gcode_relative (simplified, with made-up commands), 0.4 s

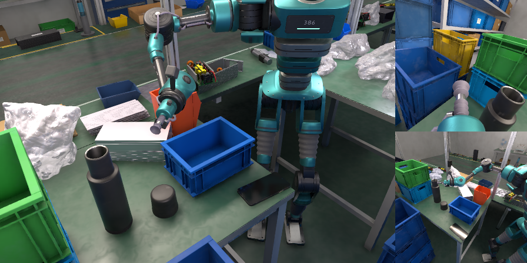R 589 -368 1058, 99 -9 -7, -5 -91 41, 40. Camera 1118 -160 1447, -80 -17 -58, -17 98 -5

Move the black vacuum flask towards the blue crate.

G91 G1 X-22.8 Y-75.4 Z-56.8 A8.1 B-2.1 C-17.8 S40.0
